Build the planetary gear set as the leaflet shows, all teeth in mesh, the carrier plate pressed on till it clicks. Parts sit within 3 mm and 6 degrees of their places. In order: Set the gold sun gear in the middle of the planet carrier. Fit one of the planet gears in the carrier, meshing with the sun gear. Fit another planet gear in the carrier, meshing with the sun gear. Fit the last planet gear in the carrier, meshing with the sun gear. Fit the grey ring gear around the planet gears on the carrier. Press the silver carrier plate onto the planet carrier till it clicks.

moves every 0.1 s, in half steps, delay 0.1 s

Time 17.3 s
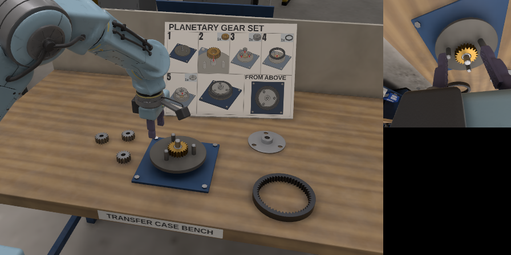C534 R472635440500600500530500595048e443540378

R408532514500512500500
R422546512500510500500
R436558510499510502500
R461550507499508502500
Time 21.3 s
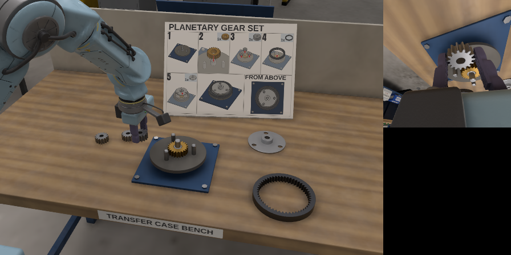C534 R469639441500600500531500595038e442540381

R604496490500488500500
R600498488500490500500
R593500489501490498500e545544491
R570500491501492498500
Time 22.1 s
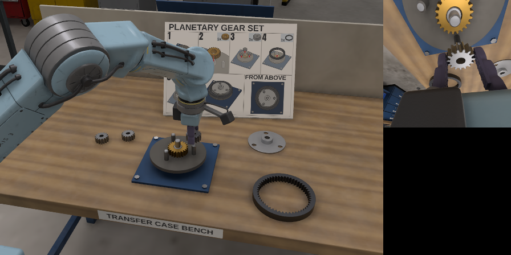C534 R502638438500600500519500598038e457554378

hold
R500500500
R500502500
R500512500
R500524500500498500500
R500532500
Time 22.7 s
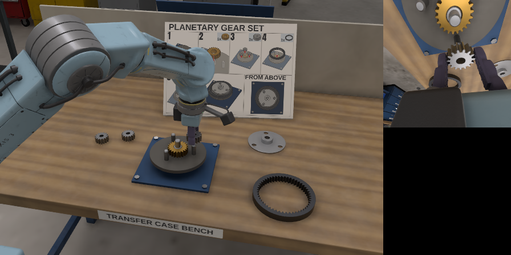C534 R502639438500600500519500598038e457554378

R500532500
R500530500
R500528500
R500524500
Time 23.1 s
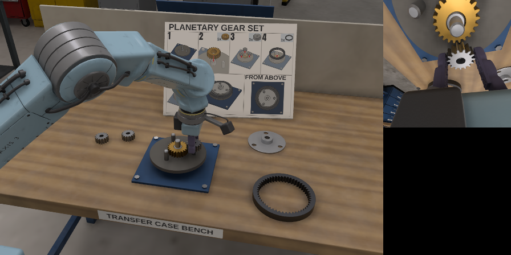C534 R502646438500600500518500598038e459557379

R500520500500500500510
R500512500500500500508
hold
hold
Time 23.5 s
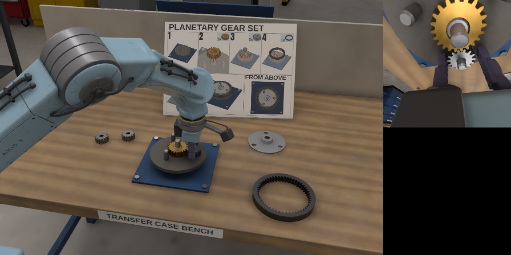C534 R502650438500600500518500598047e460559380

hold
hold
R498484499
R496468500500502500500
R485450508501512498500
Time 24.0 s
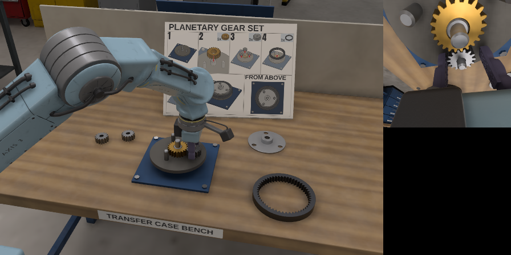C534 R502649438500600500518500598047e460559380

R467444521500520500500
R441462537500526500500
R422490548500530500500
R414504555500532500500
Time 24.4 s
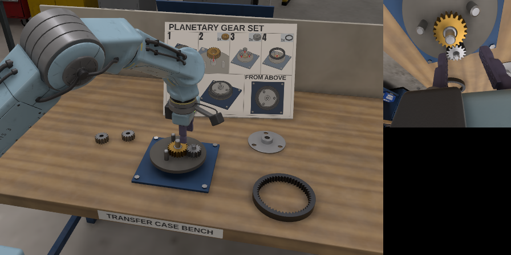C534 R495639442500600500531500595047e454552381

R414508555499532502500
R414510555499530502500
R411514556500530500500
R414518555500530500500
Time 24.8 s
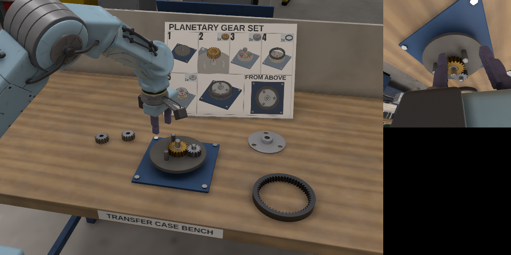C534 R474641455500600500555500584047e443548393

R417522552500530500500e471504544
R423528550500530500500
R427530546500528500500
R444526534500520500500
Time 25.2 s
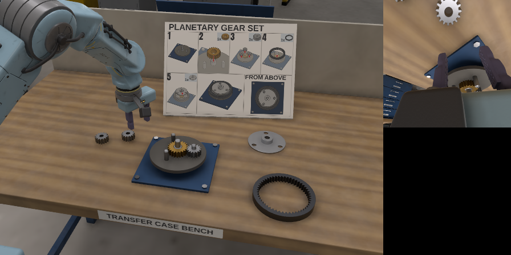C534 R458645465500600500570500571047e438549400

R467518521500512500500
R487510509
R495504504502502501500
hold
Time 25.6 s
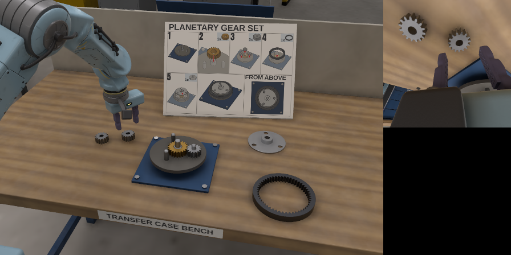C534 R450650471500600499577500563047e434550406

R501498498
R500502500
R500516500
R502532501500502500500
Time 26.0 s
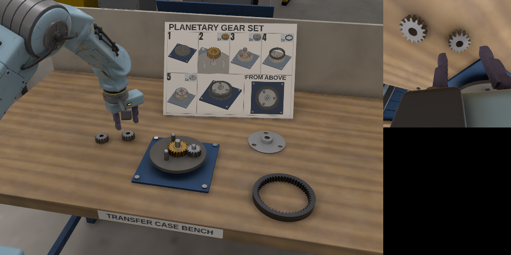C534 R450650471500600500578500563047e434550406

R502538501
R500536500
R500528500
R500520500
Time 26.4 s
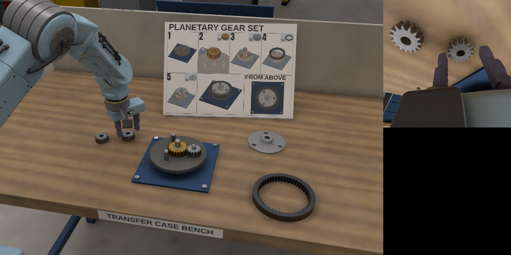C534 R450657471500600500578500562047e436554409

R500510500
hold
hold
R500500500500500500483
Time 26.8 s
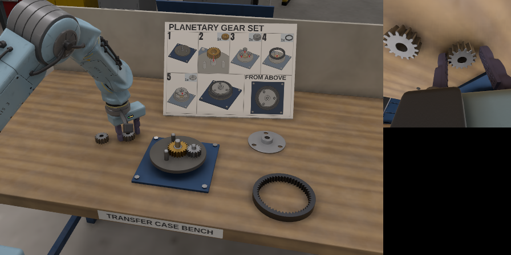C534 R450660471500600500578500562047e436555410

hold
hold
hold
hold
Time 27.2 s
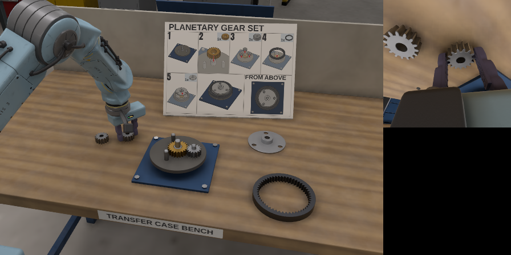C534 R450660471500600500578500562039e436555410

hold
R500492500500502500500
R501478498500506500500
R510456494500514500500
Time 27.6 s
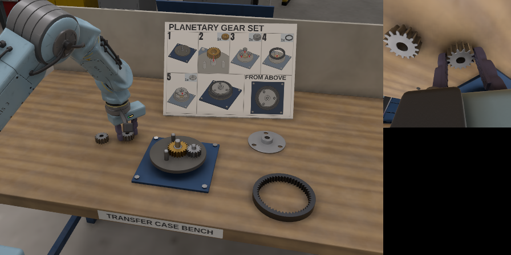C534 R450659471500600500579500561038e436555410

R524434488500522500500
R544426480500528500500
R562436471500532500500
R577450463500532500500
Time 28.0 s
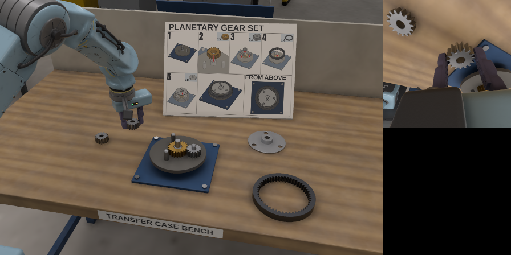C534 R457645467500600500588500547038e435549404

R584464458500532500500
R587478457500532500500
R585486460500530500500
R572494465498524499500
